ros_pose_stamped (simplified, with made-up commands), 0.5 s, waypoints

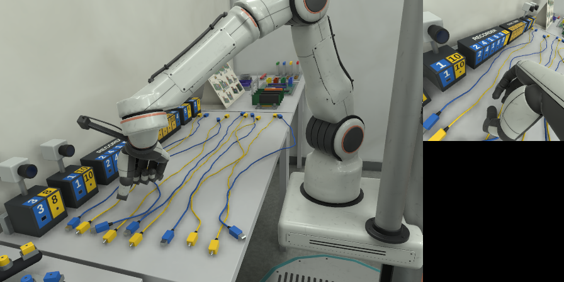R 556 269 41, 33 15 -93, 30 -95 -5, 8, tips 25 46 154, 25 88 156, 9 62 106, -14 57 93, -30 56 84. Base. Camera 86 826 429, 35 -87 -36, -94 -34 -8
pose: {position: {x: 0.5557, y: 0.2690, z: 0.0407}, orientation: {x: -0.972, y: -0.147, z: -0.178, w: 0.051}}
gripper: {position: 0.0076}
thumb: {thumb_x: 0.0245, thumb_y: 0.0459, thumb_z: 0.1545}
index: {index_x: 0.0255, index_y: 0.0878, index_z: 0.1562}
middle: {middle_x: 0.0090, middle_y: 0.0617, middle_z: 0.1055}
ring: {ring_x: -0.0137, ring_y: 0.0569, ring_z: 0.0934}
little: {little_x: -0.0304, little_y: 0.0556, little_z: 0.0843}
base: {forward: 0.0000, left: 0.0000, turn_left: 0.000}

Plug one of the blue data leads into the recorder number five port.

pose: {position: {x: 0.5437, y: 0.3518, z: 0.0297}, orientation: {x: -0.900, y: -0.387, z: -0.141, w: 0.145}}
gripper: {position: 0.0074}
thumb: {thumb_x: 0.0246, thumb_y: 0.0457, thumb_z: 0.1546}
index: {index_x: 0.0254, index_y: 0.0879, index_z: 0.1563}
middle: {middle_x: 0.0090, middle_y: 0.0617, middle_z: 0.1057}
ring: {ring_x: -0.0138, ring_y: 0.0569, ring_z: 0.0935}
little: {little_x: -0.0298, little_y: 0.0558, little_z: 0.0835}
